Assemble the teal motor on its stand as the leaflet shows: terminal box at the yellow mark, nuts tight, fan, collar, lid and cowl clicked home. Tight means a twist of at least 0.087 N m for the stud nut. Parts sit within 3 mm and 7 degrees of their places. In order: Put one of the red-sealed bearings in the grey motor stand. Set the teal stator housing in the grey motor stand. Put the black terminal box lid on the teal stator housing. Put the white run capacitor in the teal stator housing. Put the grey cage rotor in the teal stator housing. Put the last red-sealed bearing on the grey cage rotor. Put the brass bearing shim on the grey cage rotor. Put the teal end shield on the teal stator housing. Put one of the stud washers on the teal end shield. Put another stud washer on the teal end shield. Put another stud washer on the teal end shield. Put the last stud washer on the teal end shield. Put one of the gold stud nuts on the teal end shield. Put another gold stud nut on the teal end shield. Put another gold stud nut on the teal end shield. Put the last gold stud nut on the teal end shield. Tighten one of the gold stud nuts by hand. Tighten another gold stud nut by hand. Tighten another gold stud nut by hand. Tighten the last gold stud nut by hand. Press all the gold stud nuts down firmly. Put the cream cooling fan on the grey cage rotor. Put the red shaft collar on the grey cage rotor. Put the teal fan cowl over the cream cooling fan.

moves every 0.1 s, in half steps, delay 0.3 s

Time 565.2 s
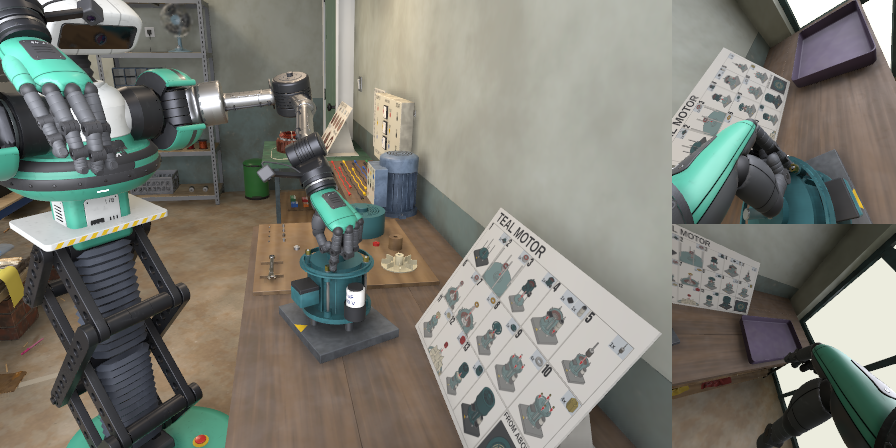C520 R419527390499600501580501440096t515488623i521606624m504606625r487607622l472604602e327517381 L498589443500600500438500579000t521456580i517449626m506456574r490460567l478461560e472521546

L483498511
L501498518i500499500
L515500519
L523500518
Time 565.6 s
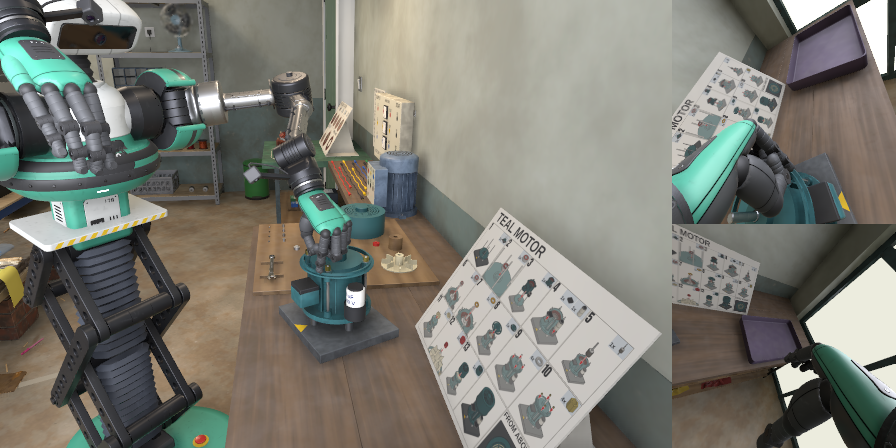C520 R419527389499600501580501440096t515488623i521606624m504606625r487607622l472604602e327517381 L492589441500600500439500579000t521456580i518453624m506456574r490460567l478461560e472521544

L523500516i499500500
L531500520e499498512
L529500516e499498508
Re498494500 L520500501i499498501e502498496
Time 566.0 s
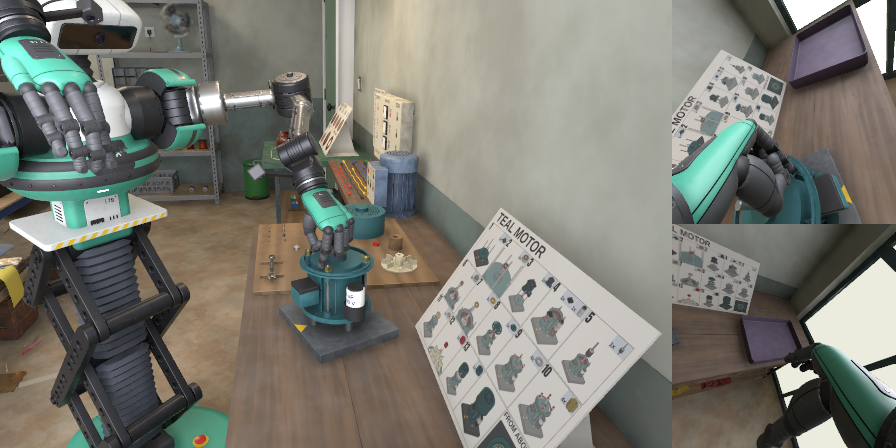C520 R419527390499600500580501440096t515488623i521606624m504606625r487607622l472604602e327517381 L494589445500600500439500579000t521456580i518457623m506456574r490460567l478461560e471522547

L509498489i500498501
L495498484
L487504485
L481498481
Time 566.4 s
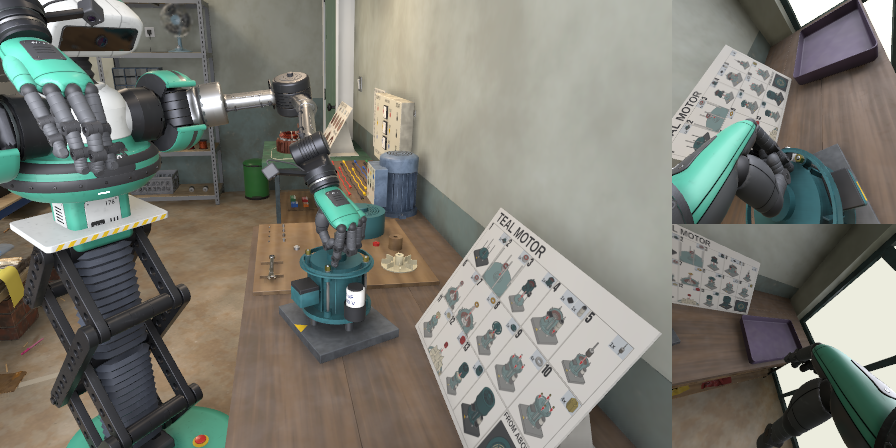C520 R420527390499600500580501440096t515488623i521606624m504606625r487607622l472604602e327517381 L500589447500600500439500579000t521456580i517453624m506456574r490460567l478461560e471522549

L477498480i500501500
L469498480
L463500482i501504499
L461500487
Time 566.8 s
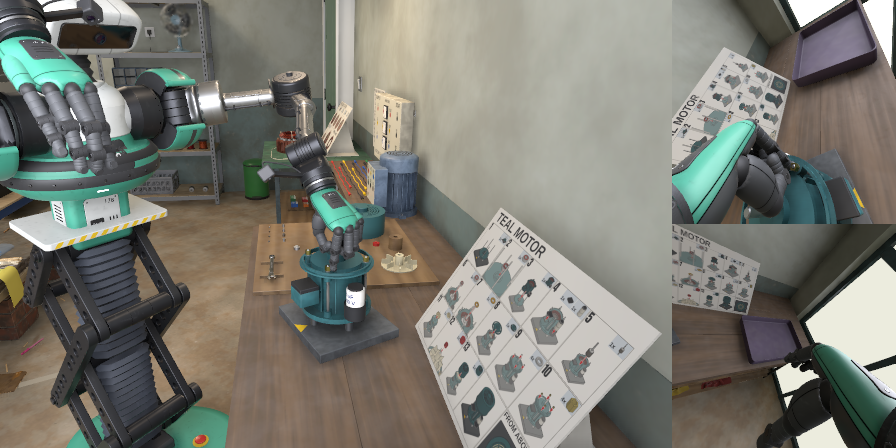C520 R419527390499600500580501440096t515488623i521606624m504606625r487607622l472604602e327517381 L498589443500600500438500579000t521456580i517448626m506456574r490460567l478461560e471521546

L460500495
L470502498i501507498
L482502501i502510497
L492502505i502512497
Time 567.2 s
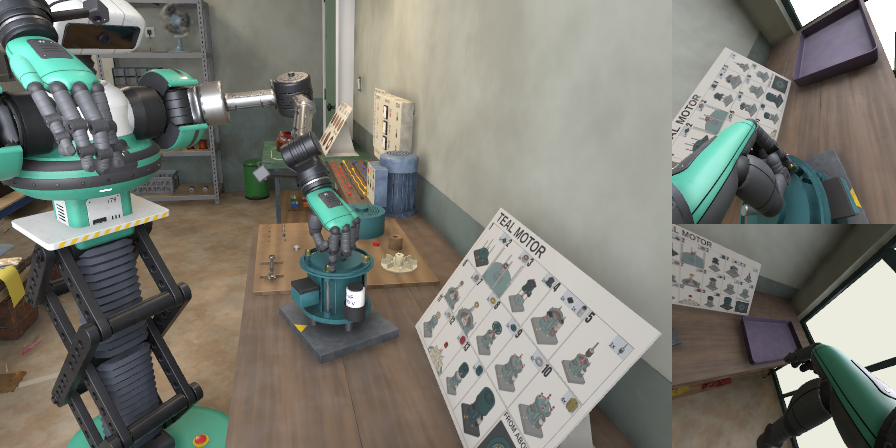C520 R421527391499600500580501440096t515488623i521606624m504606625r487607622l472604602e327517381 L496589444501600500437501578000t521456580i516444627m506456574r490460567l478461560e472521545

L505502514i502515496
L515502521i502516496
L519502523i503516495e499498510
L513502511i503515495e500498500
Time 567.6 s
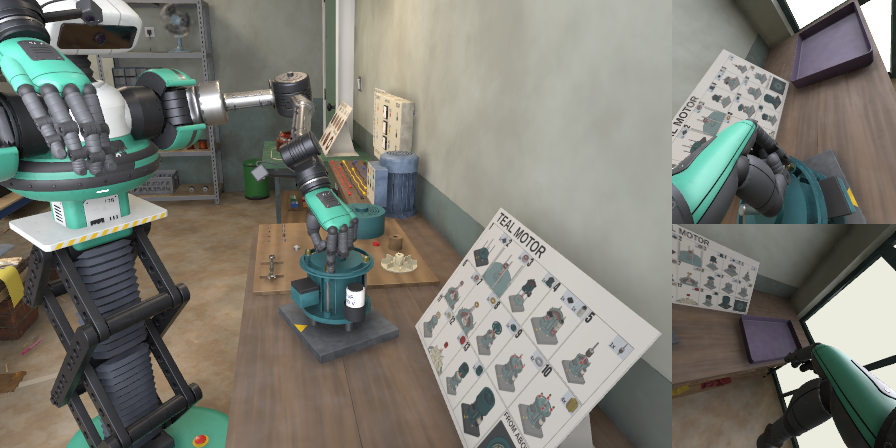C520 R419528389499600501580501440096t515488623i521606624m504606625r487607622l472604602e326517381 L496589444501600500439501579000t521456580i515442627m506456574r490460567l478461560e472521547

L509498493i501504499e501498490
Li499496501
L500500494i499495502
hold
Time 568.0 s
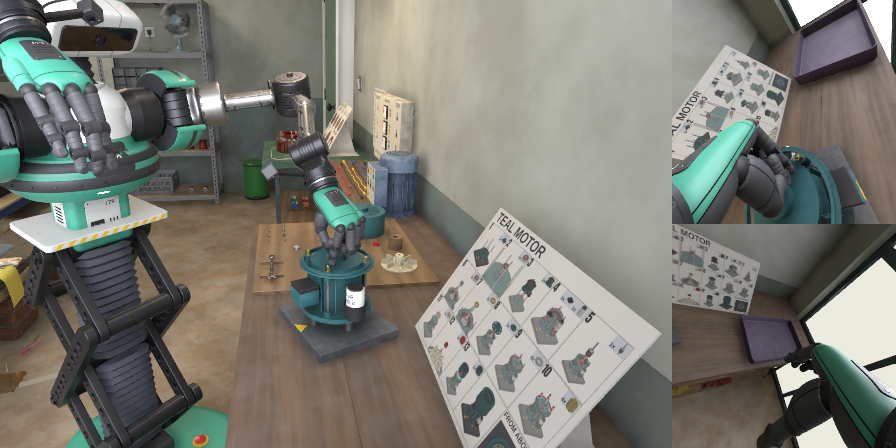C520 R419527390499600500580501440096t515488623i521606624m504606625r487607622l472604602e327517381 L499589447500600500439500579000t521457581i518457623m506456574r490460567l478461560e471522549

hold
L502490502
L500484502500498500500
L496488500502484498500
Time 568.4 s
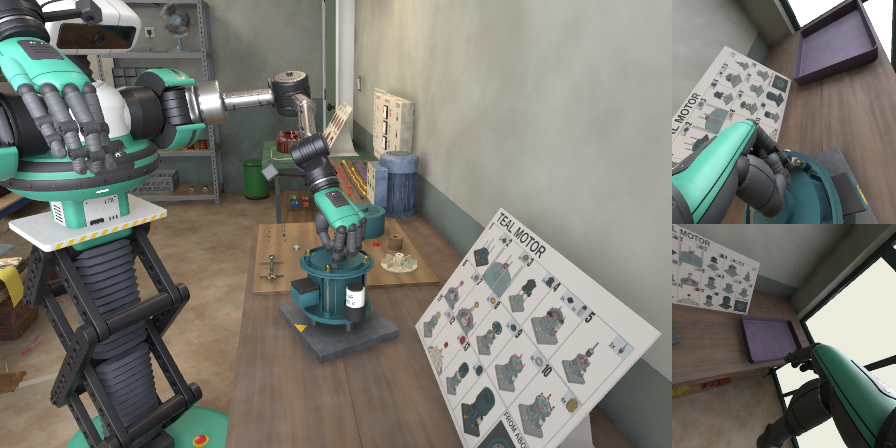C520 R419527389499600501580501440096t515488623i521606624m504606625r487607622l472604602e327517381 L499589446500600500439500579000t521456580i518452625m506456574r490460567l478461560e471521548

L492494499506470496500
L490498499508466497500
L490498499508464497500
L490496499506464496500
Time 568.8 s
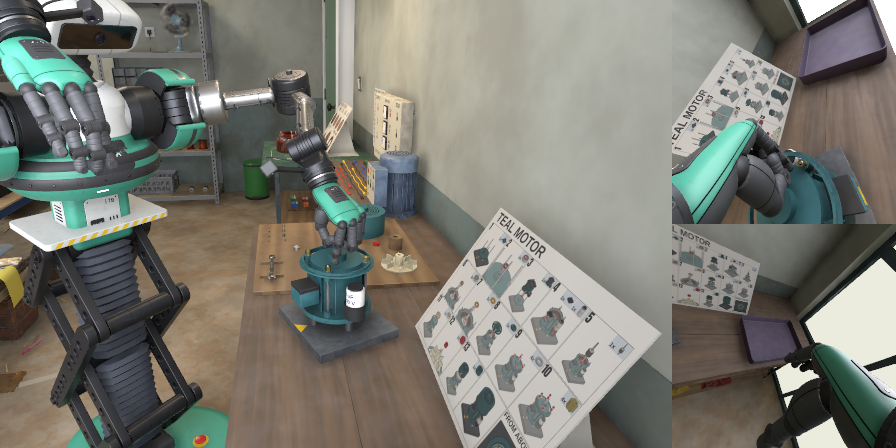C520 R419527390499600500580501440096t515488623i521606624m504606625r487607622l472604602e327517381 L499587446501600501432500574000t521456580i518452624m506456574r490460567l478461560e471520547

L490496499506464496500e499486462
L490498499508464497500e495484458
L492498499508464497500
L492498499508464497500
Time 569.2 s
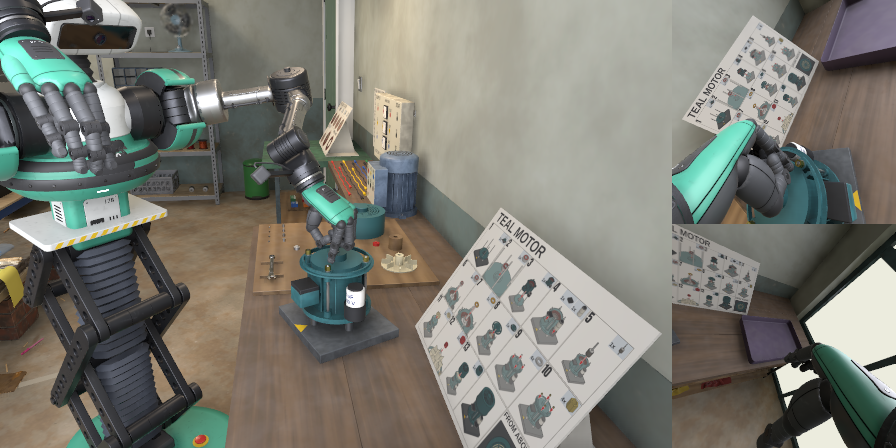C520 R419527390499600500580501440096t515488623i521606624m504606625r487607622l472604602e327517381 L497586446502600506415498553000t521456580i518452624m506456574r490460567l478461560e471518541

L492496499508464497500
L490498499508464497500
L490498499508464497500
L492498499508464497500e489496453
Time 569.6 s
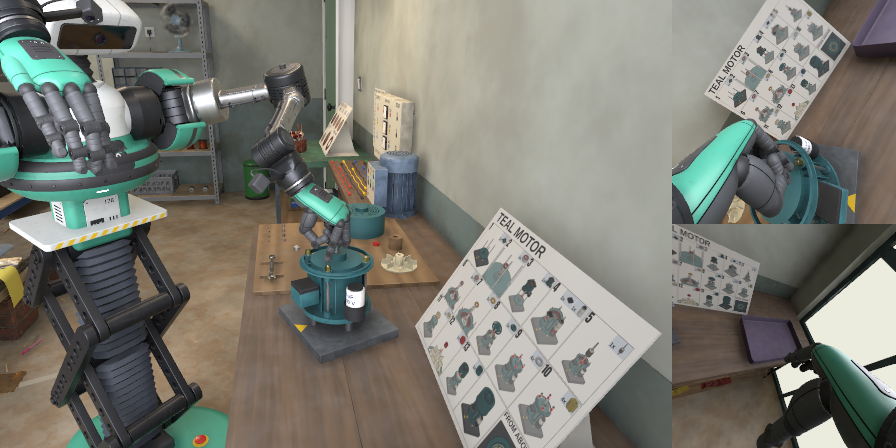C520 R419527390499600501580501440096t515488623i521606624m504606625r487607622l472604602e327517381 L495586446501599512404498527000t521456580i518452624m506456574r490460567l478461560e470516532

L492496499506466496500
L494496500504478498500
hold
hold
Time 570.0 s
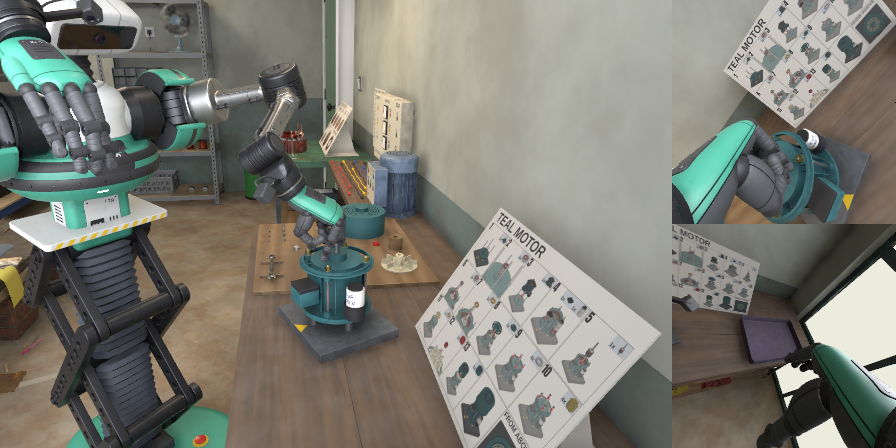C520 R419527390499600500580501440096t515488623i521606624m504606625r487607622l472604602e327517381 L493585447500598518400500500000t521456580i518452624m506456574r490460567l478461560e468516522

L502500502
hold
hold
L509500489
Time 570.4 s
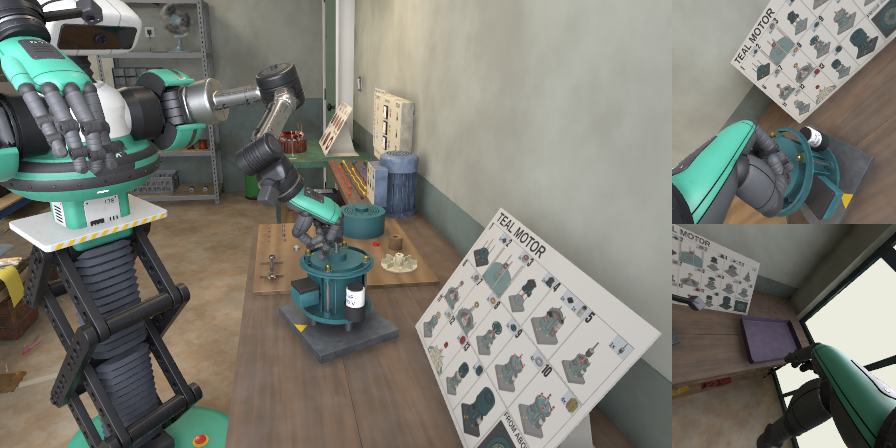C520 R419527390499600500580501440096t515488623i521606624m504606625r487607622l472604602e327517381 L492585447499598519400500493000t521456580i518452624m506456574r490460567l478461560e467516519

L515502479
L511508483
L505512492
L500510500
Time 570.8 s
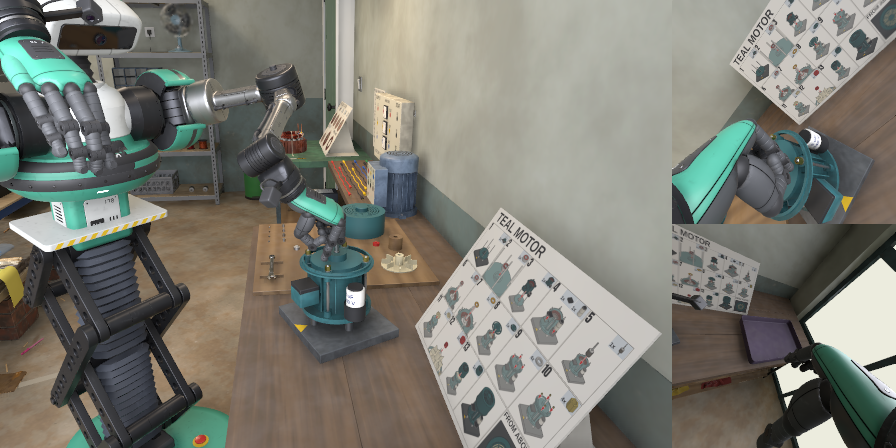C520 R419527390499600500580501440096t515488623i521606624m504606625r487607622l472604602e327517381 L494585445499598519400500493000t521456580i518452624m506456574r490460567l478461560e467516518

L498508502500502500500
Li499499500
hold
Li499498501
